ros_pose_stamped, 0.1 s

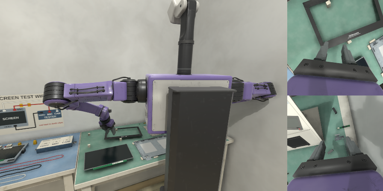R 557 -373 89, 53 16 -84, 28 -96 0, 66. L 364 400 74, 39 -16 -91, -37 -93 0, 44. Base. Camera -531 214 538, 98 -6 -21, -6 -100 1
right_pose: {position: {x: 0.5566, y: -0.3731, z: 0.0891}, orientation: {x: -0.948, y: -0.137, z: -0.284, w: 0.043}}
right_gripper: {position: 0.0660}
left_pose: {position: {x: 0.3639, y: 0.3999, z: 0.0745}, orientation: {x: 0.959, y: -0.186, z: 0.212, w: 0.042}}
left_gripper: {position: 0.0441}
base: {forward: 0.0000, left: 0.0000, turn_left: 0.000}

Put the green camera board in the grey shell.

right_pose: {position: {x: 0.6120, y: -0.3844, z: 0.0654}, orientation: {x: -0.952, y: -0.151, z: -0.264, w: 0.044}}
left_pose: {position: {x: 0.3636, y: 0.4000, z: 0.0744}, orientation: {x: 0.958, y: -0.186, z: 0.212, w: 0.042}}
